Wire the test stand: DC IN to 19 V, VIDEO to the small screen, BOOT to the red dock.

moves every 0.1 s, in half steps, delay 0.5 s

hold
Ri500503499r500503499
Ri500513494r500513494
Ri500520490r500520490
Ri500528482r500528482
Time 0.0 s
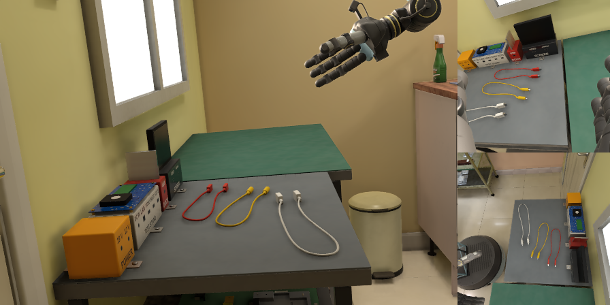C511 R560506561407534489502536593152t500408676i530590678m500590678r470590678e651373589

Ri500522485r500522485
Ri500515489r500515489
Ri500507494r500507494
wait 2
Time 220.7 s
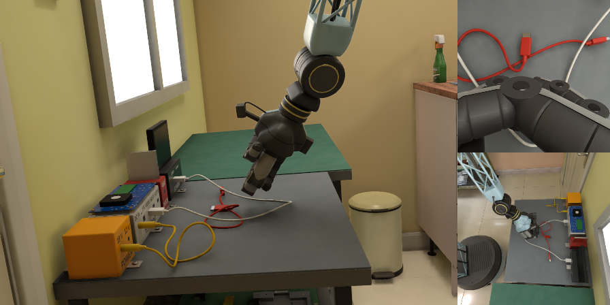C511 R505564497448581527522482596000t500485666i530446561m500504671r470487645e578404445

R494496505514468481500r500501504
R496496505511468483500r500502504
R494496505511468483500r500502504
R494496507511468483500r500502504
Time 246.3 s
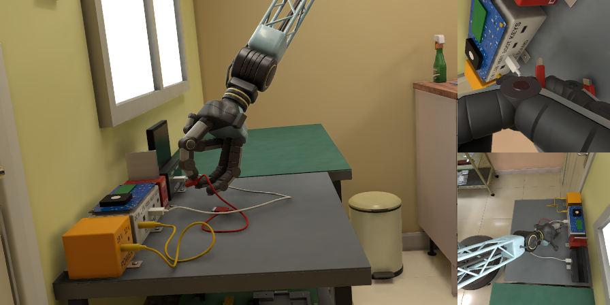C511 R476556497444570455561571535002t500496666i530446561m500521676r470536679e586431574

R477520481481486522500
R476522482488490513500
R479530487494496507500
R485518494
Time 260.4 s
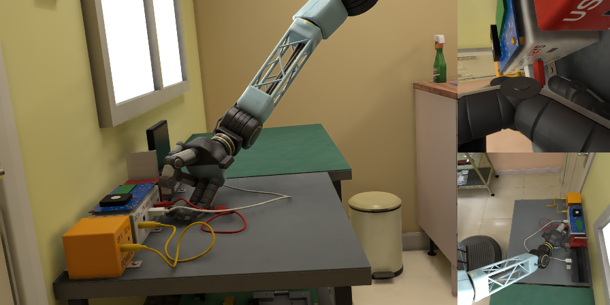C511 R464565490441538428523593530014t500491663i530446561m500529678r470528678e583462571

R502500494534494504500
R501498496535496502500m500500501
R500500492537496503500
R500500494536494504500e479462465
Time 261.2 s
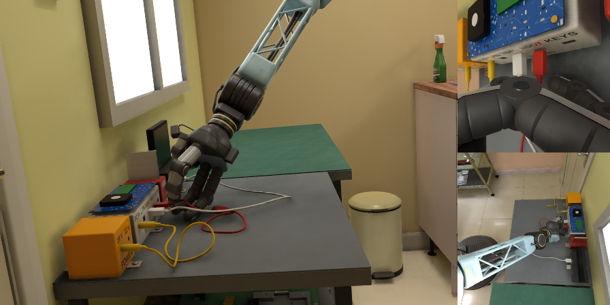C511 R467566488443566451514567573013t500491663i530446561m500527677r470529679e579444566

R500502494534496504500
R502502494530496503500
R502500499520498502500
hold
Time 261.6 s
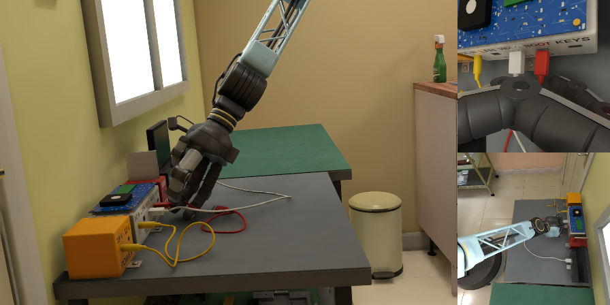C511 R467566487443575467508545589013t500491663i530446561m500527678r470529679e575436559

hold
hold
Rt500508500m500495500
Rt500506502
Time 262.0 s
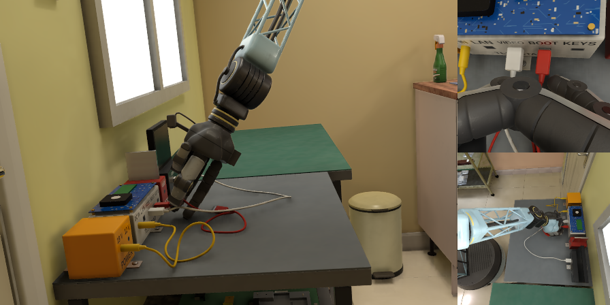C511 R467567486441579482505525597013t500491663i530446561m500527678r470529679e569427545

Rm500496500
Rt500501502
hold
Rt500500501
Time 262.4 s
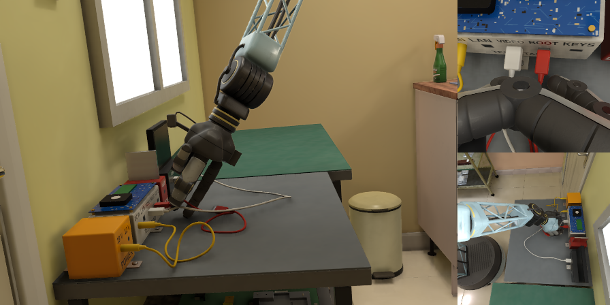C511 R467567486441580487504519598013t500491663i530446561m500527678r470529679e569426543

Rm500499500
Rt500501500
hold
hold
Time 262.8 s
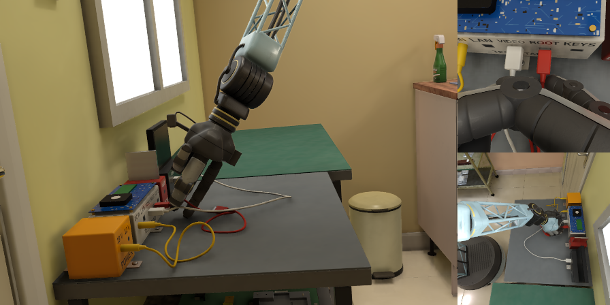C511 R467566486441580487504519598004t500496665i530446561m500523678r470529679e569426542

R494500498m500498500
R490500499
R488498499m500498499e493488475
R484496497e491484468
R481494494m500498499e491486468
R480496496m500497500e492490471
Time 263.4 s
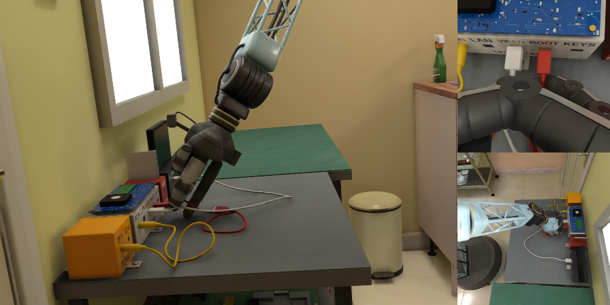C511 R467566486441580487504519598003t500497665i530446561m500523678r470529679e569426542

Re495496482
hold
hold
Rm500497500
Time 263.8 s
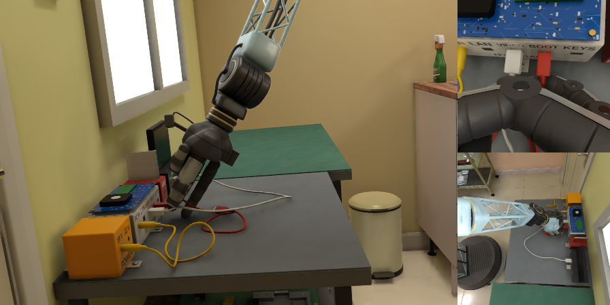C511 R466566486441580487505519598003t500497665i530446561m500523678r470529679e567424538

R486496498
R496498499
R506500500
R506500500
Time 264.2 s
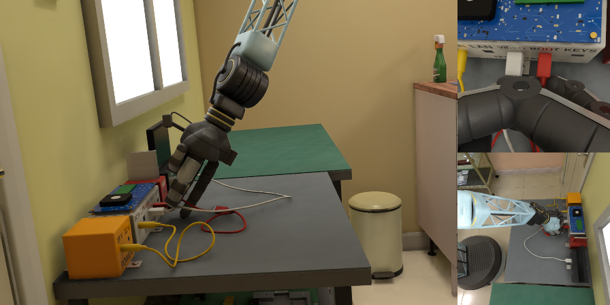C511 R465566486442580487506519598004t500497665i530446561m500524677r470529679e567423535

hold
Rm500498500
hold
Rm500497500
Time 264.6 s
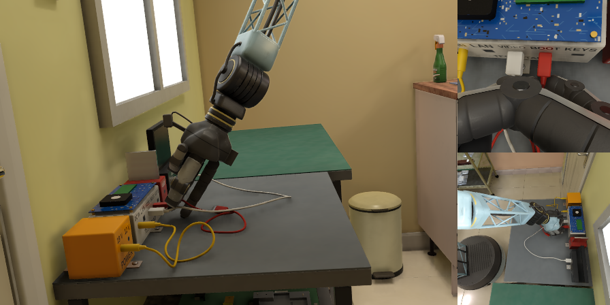C511 R466566486441580488505519598004t500497665i530446561m500524678r470529679e567423536

hold
Rt500491500m500508500
Rm500506499
Rm500506498
Rt500496499m500504499
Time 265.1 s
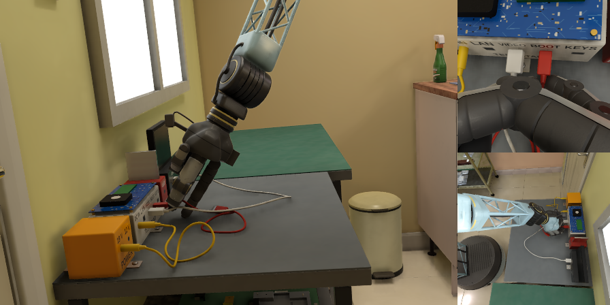C511 R466566486441580487504519598004t500496666i530446561m500523678r470529679e567423537

Rm500502500
Rt500499500m500501501
hold
hold
hold
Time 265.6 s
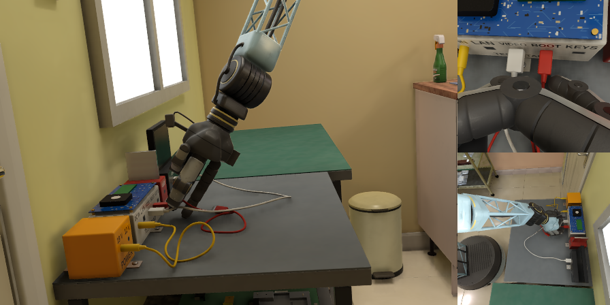C511 R466566486441580487504519598016t500489665i530446561m500529678r470529679e567423538

hold
R511478512
R523458521501502498500
R538452520506510495500e514436494
R550468507512520493500e506434460
R549482496515526490500e495440425
R544490492518530489500e488452407
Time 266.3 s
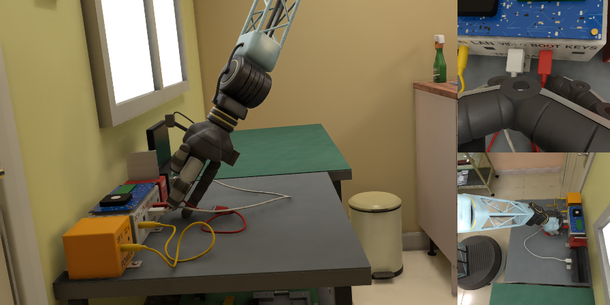C511 R466566486441580487504519598020t500487665i530446561m500531678r470529679e567423538

R538494492518532489500e487462402
R536500492518532489500e486476406
R536502492520530487500e488488415
R533502493520530487500
